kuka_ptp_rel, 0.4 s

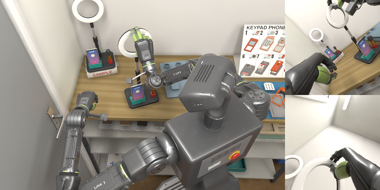R joints 76 9 -83 103 -50 -92 75, 552 33 398, 99 -16 1, 0 5 100, 13, tips 15 48 118, 23 76 127, 4 76 128, -10 43 56, -22 42 51. L joints -3 72 11 124 79 -44 0, 457 301 186, 38 -21 -90, -78 45 -43, 4, tips 15 -37 124, 24 -56 125, 6 -56 125, -10 -40 66, -22 -39 60. Torso joints 453. Base. Camera -313 385 1148, 57 -24 -78, -45 -89 -5

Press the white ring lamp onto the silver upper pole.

R: PTP_REL {A1 1.25, A2 -0.38, A3 1.80, A4 0.30, A5 1.52, A6 0.73, A7 -1.75}
R: GRIP(0.0)
R: SET_thumb({thumb_x -0.2, thumb_y 1.4, thumb_z -1.4})
R: SET_index({index_x 0.6, index_y 2.8, index_z 0.6})
R: SET_middle({middle_x 1.0, middle_y 2.5, middle_z 1.4})
L: PTP_REL {A1 -0.27, A2 -0.10, A3 0.30, A4 0.12, A5 -0.06, A6 -0.06, A7 0.00}
L: GRIP(4.5)
